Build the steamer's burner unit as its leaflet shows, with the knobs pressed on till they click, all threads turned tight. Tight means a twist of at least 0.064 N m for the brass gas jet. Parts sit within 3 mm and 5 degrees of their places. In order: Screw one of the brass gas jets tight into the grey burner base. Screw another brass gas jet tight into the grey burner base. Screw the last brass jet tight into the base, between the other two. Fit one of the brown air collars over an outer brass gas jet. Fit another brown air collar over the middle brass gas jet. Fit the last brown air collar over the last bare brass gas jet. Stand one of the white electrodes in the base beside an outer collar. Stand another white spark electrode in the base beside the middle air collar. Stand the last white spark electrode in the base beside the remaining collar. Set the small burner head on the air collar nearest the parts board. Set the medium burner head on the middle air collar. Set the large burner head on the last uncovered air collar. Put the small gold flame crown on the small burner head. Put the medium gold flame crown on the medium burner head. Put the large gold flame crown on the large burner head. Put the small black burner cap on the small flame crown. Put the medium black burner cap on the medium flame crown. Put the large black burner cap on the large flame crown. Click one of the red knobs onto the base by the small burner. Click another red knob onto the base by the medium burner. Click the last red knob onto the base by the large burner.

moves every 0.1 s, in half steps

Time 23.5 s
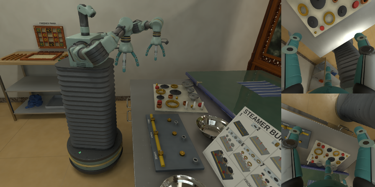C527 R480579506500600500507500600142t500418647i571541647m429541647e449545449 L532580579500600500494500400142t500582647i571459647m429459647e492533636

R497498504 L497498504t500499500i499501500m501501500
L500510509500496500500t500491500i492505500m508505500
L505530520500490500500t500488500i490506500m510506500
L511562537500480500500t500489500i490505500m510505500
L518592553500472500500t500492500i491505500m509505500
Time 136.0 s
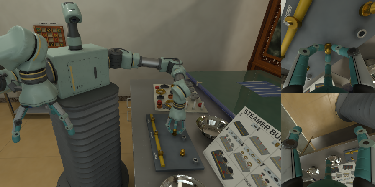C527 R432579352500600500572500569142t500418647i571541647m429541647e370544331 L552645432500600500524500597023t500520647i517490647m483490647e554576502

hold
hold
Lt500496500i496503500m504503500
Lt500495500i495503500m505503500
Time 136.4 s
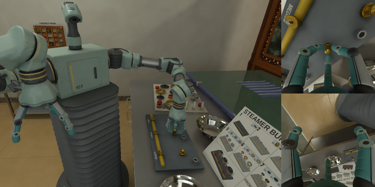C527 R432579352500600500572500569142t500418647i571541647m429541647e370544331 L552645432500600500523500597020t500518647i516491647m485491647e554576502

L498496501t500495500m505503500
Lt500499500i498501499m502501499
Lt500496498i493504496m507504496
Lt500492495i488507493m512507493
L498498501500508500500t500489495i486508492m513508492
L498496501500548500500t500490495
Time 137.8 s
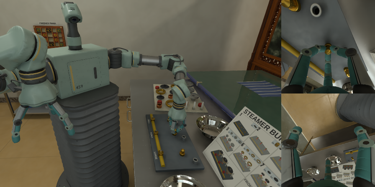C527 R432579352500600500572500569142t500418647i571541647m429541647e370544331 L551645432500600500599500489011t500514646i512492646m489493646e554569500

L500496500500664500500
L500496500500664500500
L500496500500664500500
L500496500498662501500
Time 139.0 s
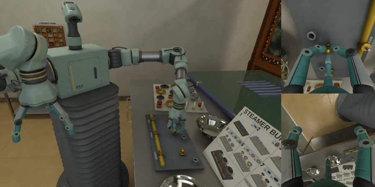C527 R433579352500600500572500569142t500418647i571541647m429541647e370544331 L552645432500600500408500460011t500514646i511493646m488494646e555558496

L497496499500662500500i486512490
L497496499500664500500e498476481
L497496499500656500500
L497496499500616500500
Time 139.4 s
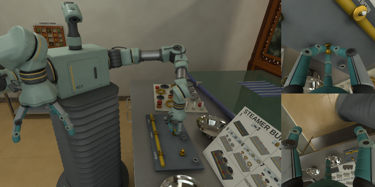C527 R433579352500600500572500569142t500418647i571541647m429541647e370544331 L552645432500600500406500535011t500514646i511493646m488494646e554554495

hold
hold
hold
hold
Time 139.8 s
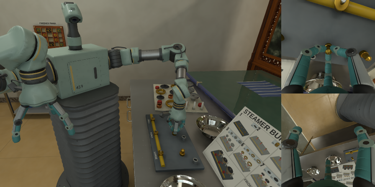C527 R433579352500600500572500569142t500418647i571541647m429541647e370544331 L552645432500600500427500568011t500515646i511493646m488494646e554553494

hold
Lt500489495i489509493m512507493
Lt500496498i496503498m504503498
Lt500501500i501500500m499500500
Lt500502500i502499500m498499500
Lt500503500i503498500m498498500
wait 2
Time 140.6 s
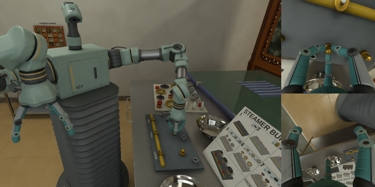C527 R432579352500600500572500569142t500418647i571541647m429541647e370544331 L552645432500600500427500568017t500518646i514492646m486492646e554553494

Li501499500m498499500
L499498503500492500500i502499500m498499500
L499496503500452500500t500501500m498499500
L499496503500406500500
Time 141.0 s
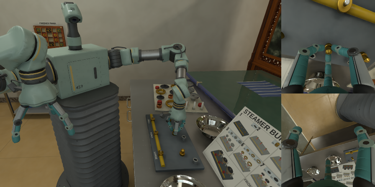C527 R432579352500600500572500569142t500418647i571541647m429541647e370544331 L552645432500600500420500559022t500519646i516490646m484491646e554553494

L499496503500366500500m499499500
L497498504500348500500
L497498504500340500500
L499498503500338500500e502522504
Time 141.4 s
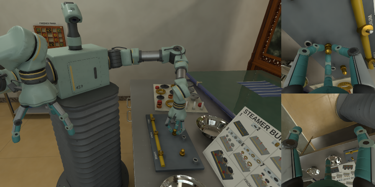C527 R432579352500600500572500569142t500418647i571541647m429541647e370544331 L552645432500600501401500484023t500520646i517490646m483490646e554556496

Re505506497 L498498501500338500500
L498498501499338498500
L498498501499338498500
L499498503499336498500
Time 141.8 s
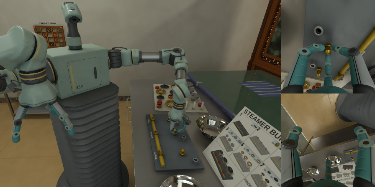C527 R432579352500600501572500569142t500418647i571541647m429541647e370545331 L552645432500600500448500414023t500520646i517490646m483490646e555559497

L499498503500336500500
L498498501500338500500
L498498501500338500500e500524504
L498498501500338500500
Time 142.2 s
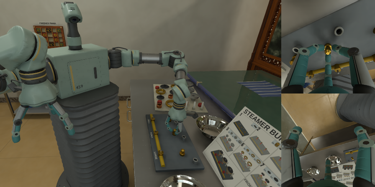C527 R432579352500600500572500569142t500418647i571541647m429541647e371545331 L552645432500600500522501402023t500520646i517490646m483490646e555564499

L498496501499336498500
L499498503500336500500
L498496501500338500500e499524503
L499498503500338500500
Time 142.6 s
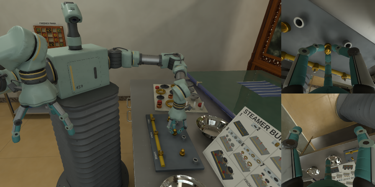C527 R432579352500600500572500569142t500418647i571541647m429541647e371545331 L552645432500600500593500464023t500520646i517490646m483490646e555568500

L498498501500338500500
L498498501500336500500
L498498501500336500500
L499498503500336500500e498522501
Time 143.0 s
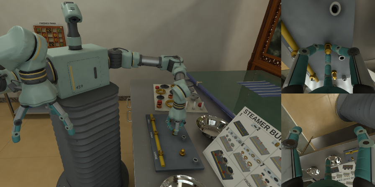C527 R432579352500600500572500569142t500418647i571541647m429541647e371545331 L552645432500600500587500549023t500520646i517490646m483490646e554572501

L499498503500338500500
L499496503500346500500
L498498501500386500500
hold
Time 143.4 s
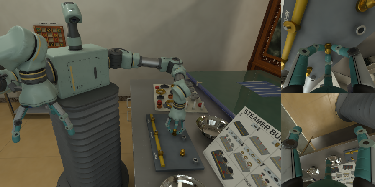C527 R432579352500600500572500569142t500418647i571541647m429541647e371545331 L552645432500600500530500595023t500520646i517490646m483490646e554575502

L498498501
L498496501500490500500
hold
hold
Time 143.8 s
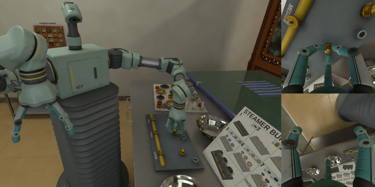C527 R432579352500600500572500569142t500418647i571541647m429541647e371545331 L552645432500600500523500597023t500520646i517490646m483490646e554576502

hold
Lt500497500i498502500m503502500
Lt500496500i497502500m504502500
Lt500496500
Lt500496500i497502500m504502500
Lt500501500i497502500m503502500
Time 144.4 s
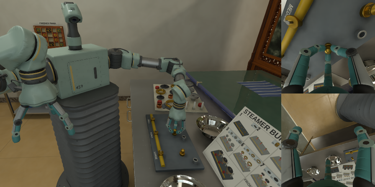C527 R432579352500600500572500569142t500418647i571541647m429541647e371545331 L552645432500600500523500597016t500516647i514492646m487492646e554576502

L498498501t500497499i497502499m503502499
Lt500492496i490506494m509506494
Lt500486493i484509490m516509490
L499498503500508500500t500485492i483510489m517509489
L498496501499548498500i484509490
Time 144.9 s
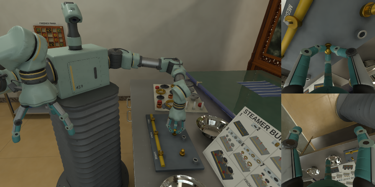C527 R433579352500600500572500569142t500418647i571541647m429541647e371545331 L552645432500600500525500597012t500515646i512493645m489494645e554576502

L498496501499596498500m516509490
L498496501500634500500t500489495i487508492m513508492
L498496501500652500500t500491496i490507494m510506494
L498496501500660500500t500490496i488508493m513506493
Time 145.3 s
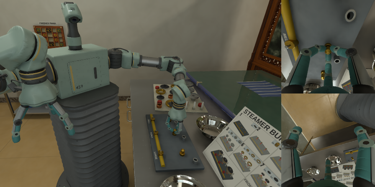C527 R433579352500600500572500569142t500418647i571541647m429541647e371545331 L552645432500600500573500568012t500515646i512492645m488494646e554573501

L498496501500662500500t500488494i486509491m515507491
L498496501500662500500t500487493i485510490m517508490
L498496501500662500500i485511490e503466488
L498496501500662500500
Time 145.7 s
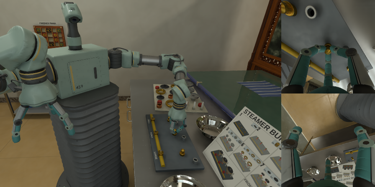C527 R433579352500600500572500569142t500418647i571541647m429541647e371545331 L552645432500600500598500478011t500514645i512492645m488494645e554569500

L498496501500664500500
L498496501500664500500
L498496501500664500500
L498496501500662500500
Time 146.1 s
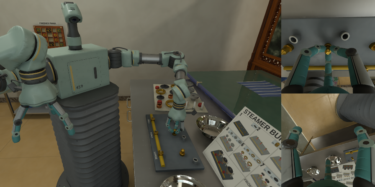C527 R432579352500600500572500569142t500418647i571541647m429541647e371545331 L551645432500600501545501411011t500514645i512492645m488494645e555565499

L500496500500662500500
L500496500498662501500
L500496500498662501500
L500496500498664501500e499472489
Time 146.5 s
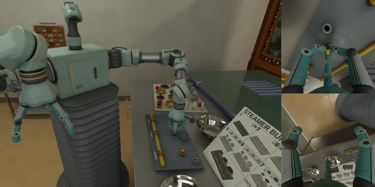C527 R432579352500600500572500569142t500418647i571541647m429541647e371545331 L551645432500600500461500408011t500514645i512492645m488494646e555561498

L500496500499664498500
L500496500499664498500
L500496500499662498500
L500496500500662500500t500488494i486512490m518507490
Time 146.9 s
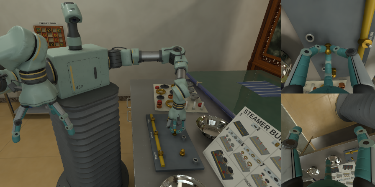C527 R432579352500600500572500569142t500418647i571541647m429541647e371545331 L552645432500600500404500470011t500514645i512492645m488494646e555557496

L500496500500662500500
L499496498500664500500
L497496499500656500500
L497496499500616500500
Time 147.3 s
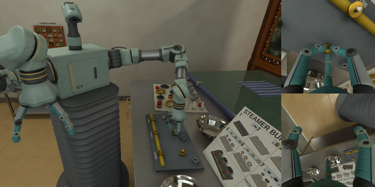C527 R433579352500600500572500569142t500418647i571541647m429541647e371545331 L552645432500600500410500544011t500514646i512493645m489494646e554554495

hold
hold
hold
hold
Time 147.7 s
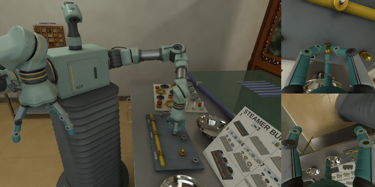C527 R433579352500600500572500569142t500418647i571541647m429541647e371545331 L552646432500600500427500568011t500514646i512493645m489493646e554553494

hold
Lt500490495i489508493m513506493
Lt500497499i496503498m505502498
Lt500501500i501500500m499500500
Lt500502500i502499500m498499500
Lt500502500i502499500m498498500
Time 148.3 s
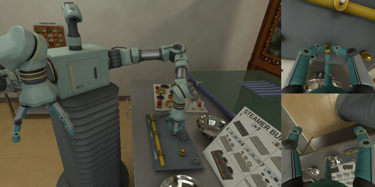C527 R432579352500600500572500569142t500418647i571541647m429541647e371545331 L552645432500600500427500568016t500517646i514493646m486493646e554553494

L498498501i502499500
Li501499500
hold
L499498503500492500500
L499498503500452500500
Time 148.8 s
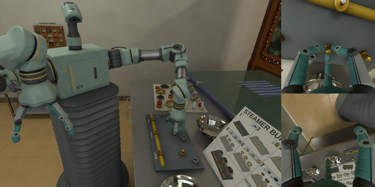C527 R432579352500600500572500569142t500418647i571541647m429541647e371545331 L552645432500600500426500567018t500518646i515492646m486491646e554553494

L499498503500406500500t500501500i501499500m498499500e501508497
L499498503500366500500t500502500i502499501
L499498503500348500500m498499500
L499498503500340500500
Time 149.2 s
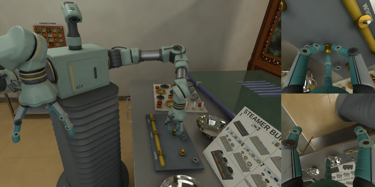C527 R432579352500600500572500569142t500418647i571541647m429541647e371545331 L552645432500600500400500506022t500519646i516491646m484490646e554555495

L498496501499338498500m499500500
L496498502500338500500i501499500
L496498502500338500500
L499498503500338500500
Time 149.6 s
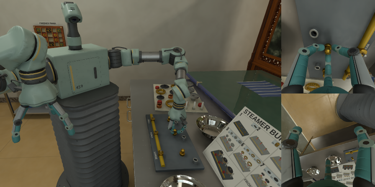C527 R432579352500600500572500569142t500418647i571541647m429541647e371545331 L551645432500600500431500428023t500519646i517490646m483490646e555559497

L499496503500336500500
L498498501500336500500
L498498501499336498500e500520500
L498498501500338500500
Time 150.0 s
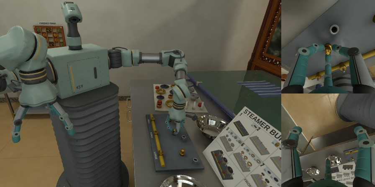C527 R432579352500600500572500569142t500418647i571541647m429541647e371545331 L552645432500600500512500401023t500519646i518490646m483490646e555563498

L498496501500338500500
L499496503500338500500
L499498503500338500500
L499498503500336500500
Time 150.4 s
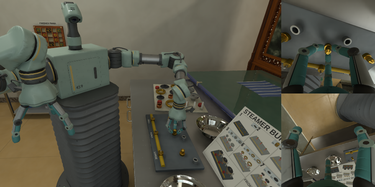C527 R432579352500600500572500569142t500418647i571541647m429541647e371545331 L552645432500600500583500445023t500519646i518490646m483490646e555566500

L498498501500336500500
L498498501500336500500
L498498501500338500500
L498498501500338500500e498524501
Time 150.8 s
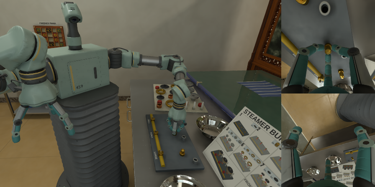C527 R432579352500600500572500569142t500418647i571541647m429541647e371545331 L552645432500600500596500529023t500519646i518490646m483490646e554571501

L498498501500338500500
L498498501500338500500
L499496503500344500500
L499498503500386500500
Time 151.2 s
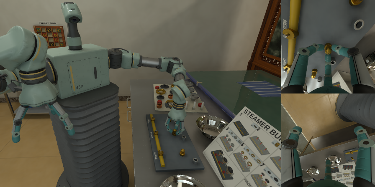C527 R432579352500600500572500569142t500418647i571541647m429541647e371545331 L552645432500600500542500591023t500519646i518490646m483490646e554575501

L499496503500432500500
hold
hold
L498498501
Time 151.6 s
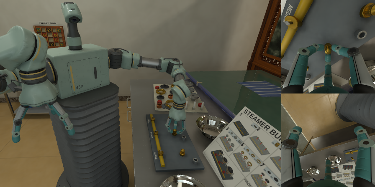C527 R432579352500600500572500569142t500418647i571541647m429541647e371545331 L552645432500600500523500597023t500519646i518490646m483490646e554576502

hold
Lt500497500i497502500m503502500
Lt500496500i496502500m504502500
Lt500496500i496502500
Lt500496500i496502500m504502500
